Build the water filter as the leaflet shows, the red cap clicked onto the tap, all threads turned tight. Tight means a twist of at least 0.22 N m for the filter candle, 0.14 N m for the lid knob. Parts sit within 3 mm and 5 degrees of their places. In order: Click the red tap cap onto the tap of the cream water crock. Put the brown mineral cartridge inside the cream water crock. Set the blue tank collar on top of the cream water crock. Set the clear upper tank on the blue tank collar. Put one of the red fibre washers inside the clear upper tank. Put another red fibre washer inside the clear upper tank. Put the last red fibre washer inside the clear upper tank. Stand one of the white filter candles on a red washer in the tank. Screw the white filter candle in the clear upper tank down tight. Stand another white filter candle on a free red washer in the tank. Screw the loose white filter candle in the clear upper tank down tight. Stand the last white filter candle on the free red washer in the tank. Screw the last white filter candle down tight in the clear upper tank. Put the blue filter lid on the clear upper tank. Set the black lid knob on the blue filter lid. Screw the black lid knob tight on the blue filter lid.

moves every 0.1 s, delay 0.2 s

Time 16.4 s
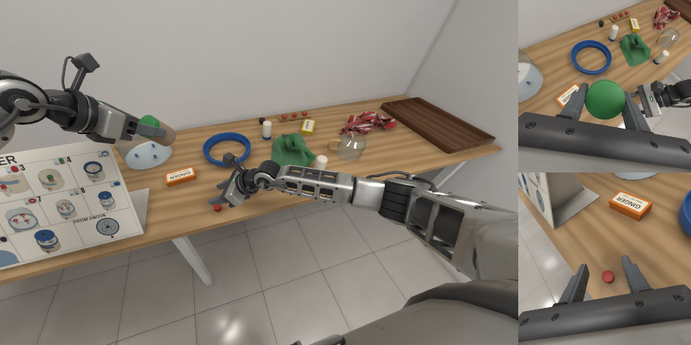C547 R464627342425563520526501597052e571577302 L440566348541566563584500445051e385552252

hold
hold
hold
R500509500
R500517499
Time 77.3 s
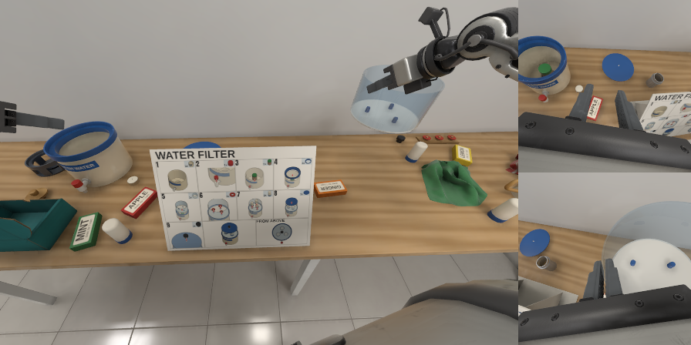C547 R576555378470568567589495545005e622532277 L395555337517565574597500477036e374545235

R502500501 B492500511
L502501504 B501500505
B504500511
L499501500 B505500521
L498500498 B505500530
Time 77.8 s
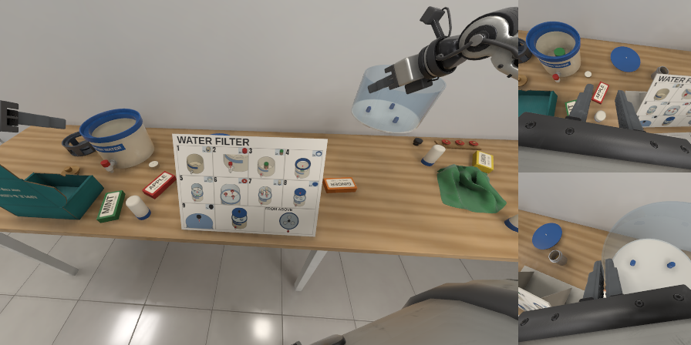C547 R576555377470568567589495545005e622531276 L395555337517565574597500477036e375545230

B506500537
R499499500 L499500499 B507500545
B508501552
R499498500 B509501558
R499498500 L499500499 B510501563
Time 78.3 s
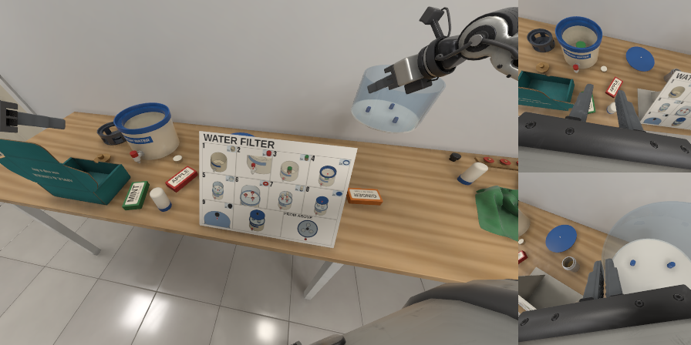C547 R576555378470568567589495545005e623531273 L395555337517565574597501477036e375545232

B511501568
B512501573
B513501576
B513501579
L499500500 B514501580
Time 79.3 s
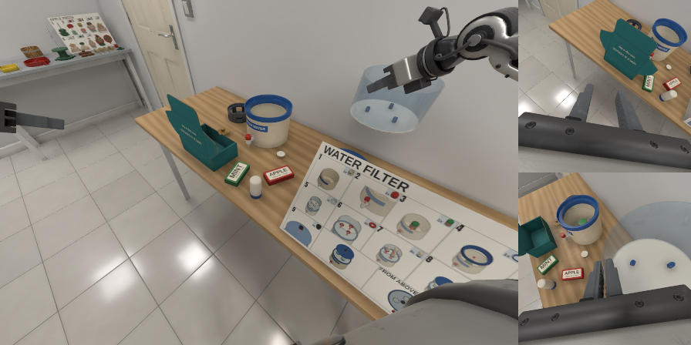C547 R576555378470568567589495545005e624532272 L395555337517565574597500477036e375545233

R500498500500500499500 B512500573
B511500569
R501498499 B510501564
B510501558
L500500500 B509500551
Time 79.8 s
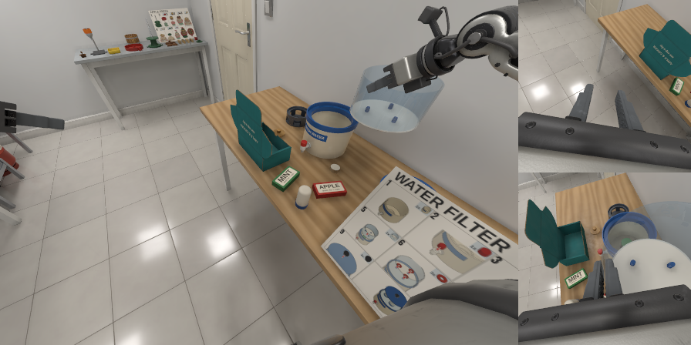C547 R576555378470568567589496545005e623532273 L395555337517565574597500477036e375545232

R501499499 B508500545
B506500538
B505500530
R501498498 L500500500 B504500521
B502500513
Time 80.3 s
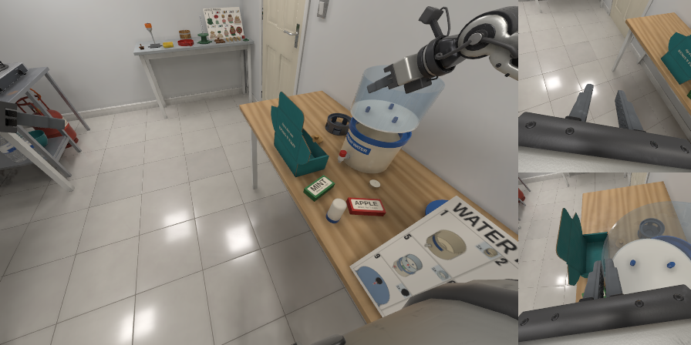C547 R576555378470568567589496545005e622532276 L395555337517565574597500477036e375545230

R502499499 L502500501
L501499500
hold
hold
hold
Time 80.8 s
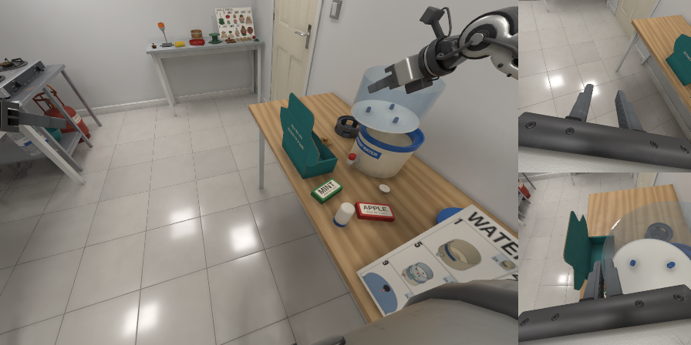C547 R576555378470568567589496545005e622532276 L395555338517565574597500477036e375545230

hold
R513494501501503499500
R528492504501507499500
R542497506501510498500
R549507507501512498500
R552517507501514499500
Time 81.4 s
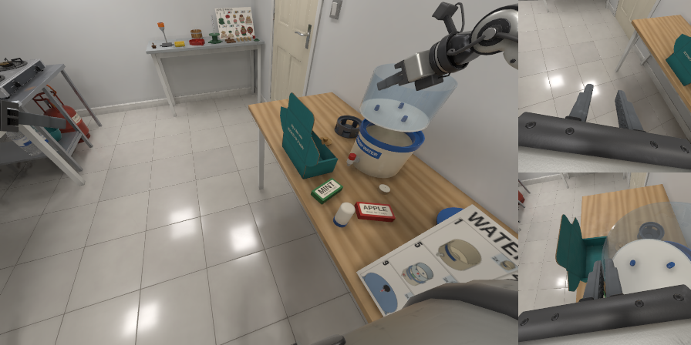C547 R584554379474568569592496539005e623530275 L395555338517565574597500477036e375545230

R550523507501514499500
R549526506501513498500
R547526506500512498500
R539523505500511498500
R529518503500508498500
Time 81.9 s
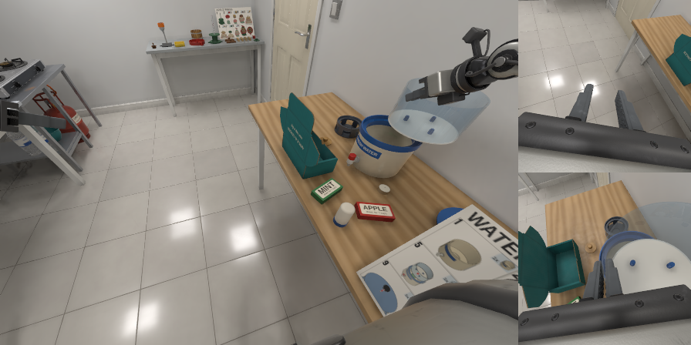C547 R609564382490567573598495517005e624527270 L395555338517565574597500477036e375545230

R516509501501505499500
hold
R500498499500500498500
hold
hold
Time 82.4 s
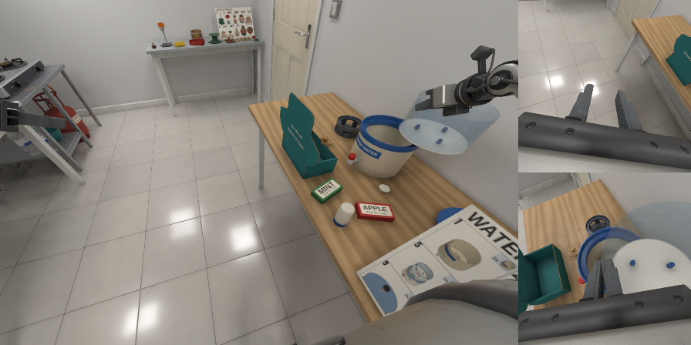C547 R622572384499567574600496505005e624529271 L395555338517565574597500477036e375545230

R484498515500500499500
R467498531
R459499538500501499500
R462500536500501499500
R470504527
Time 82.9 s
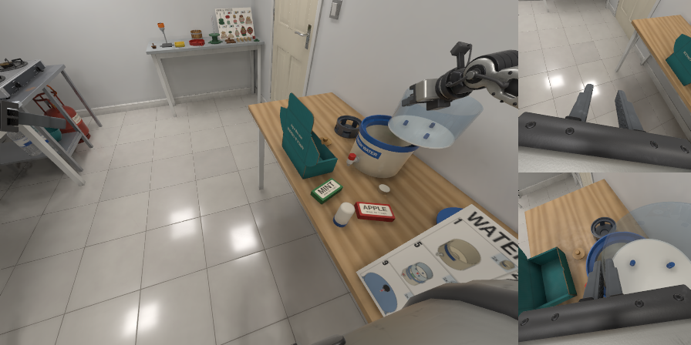C547 R615572391500568573600495505005e621535278 L395555338517565574597501477036e375545230

R480508518e485508519
R490506508500500499500
hold
hold
hold
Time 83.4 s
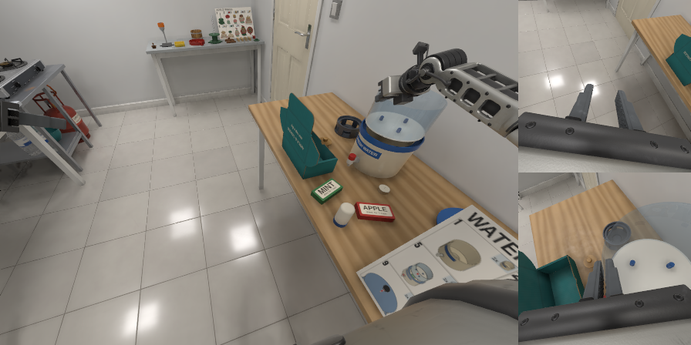C547 R601575404500568573600496504005e611544292 L395555338517565574597500477036e375545230

hold
hold
R501498500
hold
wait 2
R500506499501500499500
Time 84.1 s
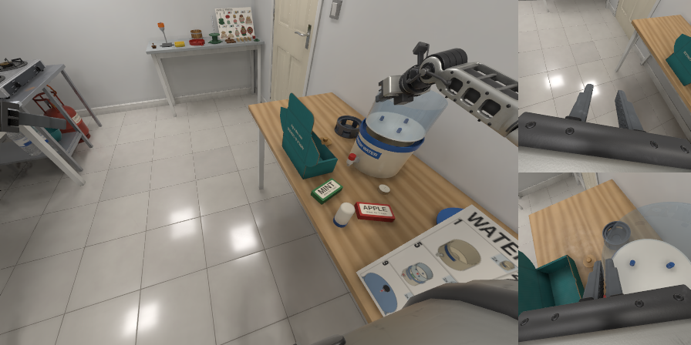C547 R602575404500568573600496504005e611544292 L395555338517565574597500477036e375545230

R500513498
R501513498
R501508499
R500506500
R500506500
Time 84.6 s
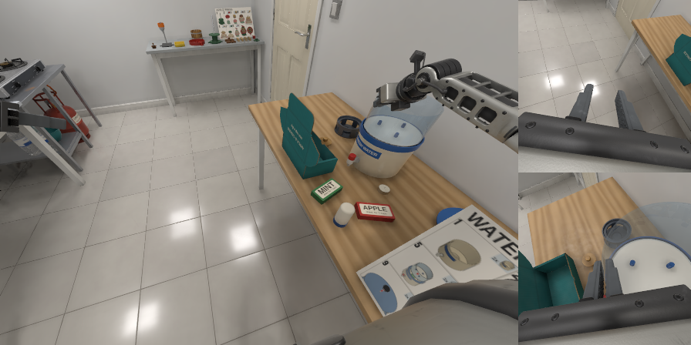C547 R602580403500568573600496504005e611545291 L395555338517565574597500477036e375545230

R500504500
hold
hold
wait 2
R500499499500500500517
hold
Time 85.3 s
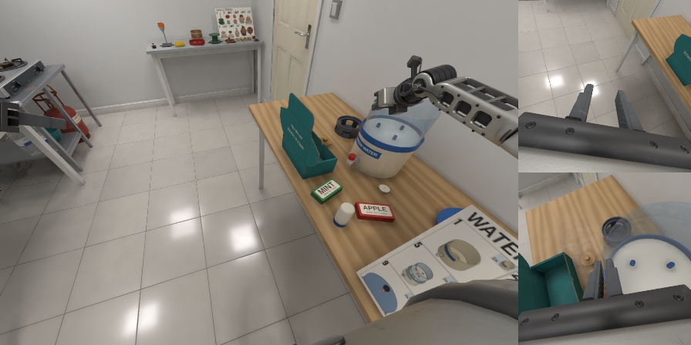C547 R602583404500568573600496504005e611546292 L395555338517565574597500477036e375545230

hold
hold
hold
R500501500
hold
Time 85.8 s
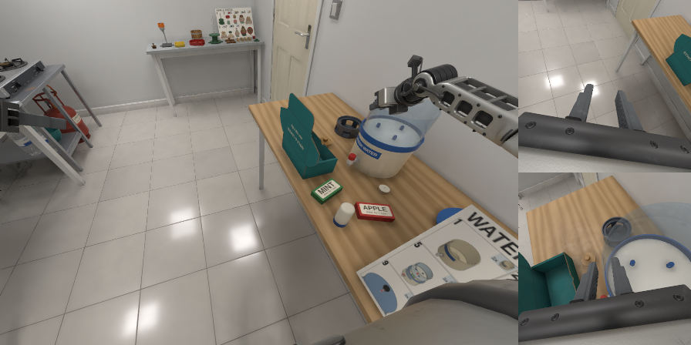C547 R602582403500568574600496504022e611546291 L395555338517565574597500477036e375545230

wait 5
R499487500
R497472498500498500500
R488462488501494500500
R478460477501489501500
R472461471501486502500
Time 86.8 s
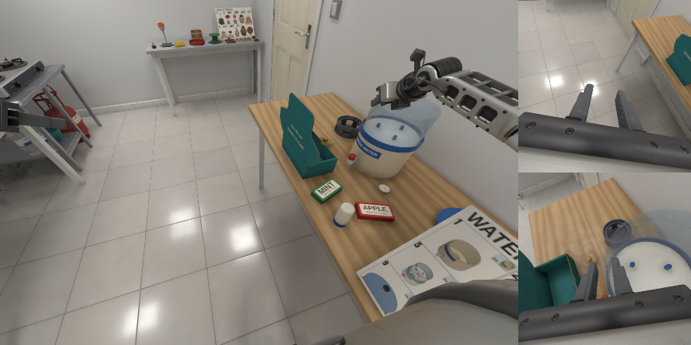C547 R601577403499568574600496505022e612544291 L395555338517565574597500477036e375545230

R469464468500484502500
R467469466500484502500
R467475466501484502500
R470490469501486502500
R476504475500489502500
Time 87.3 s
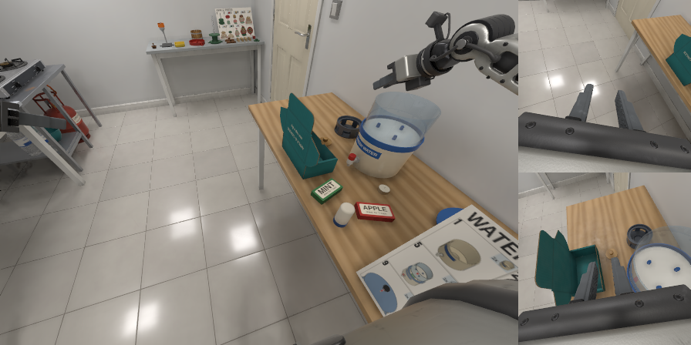C547 R588558390482567572596498527022e620535281 L395555338517565574597500477036e375545230

R486507486499493501500
hold
hold
hold
hold
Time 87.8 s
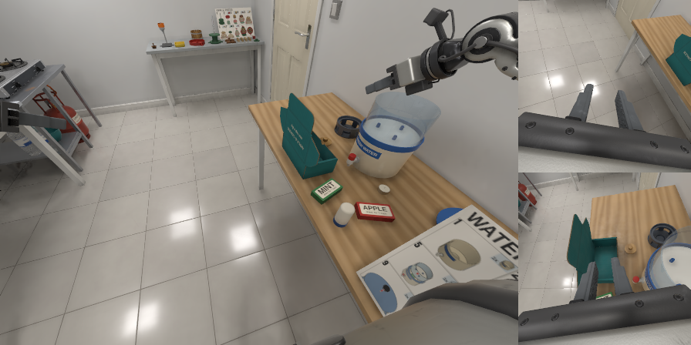C547 R576555377466566568589500545022e623530274 L395555338517565574597500477036e375545230

B497500500
B492500500
B486500501
B481500502
B476500502
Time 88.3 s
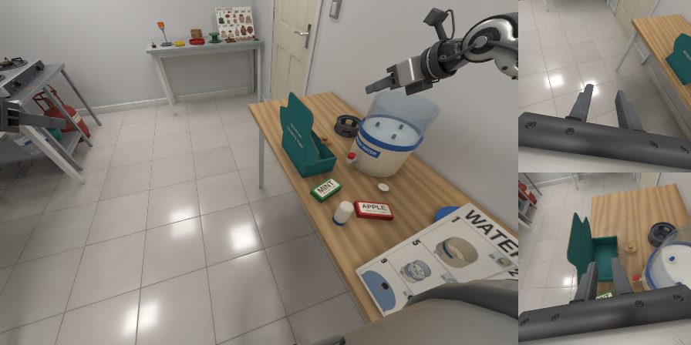C547 R576555377466566567589500545022e623530275 L395555338517565574597500477036e375545231

B471500502
B465500503
B460500503
B456500503
B452500504
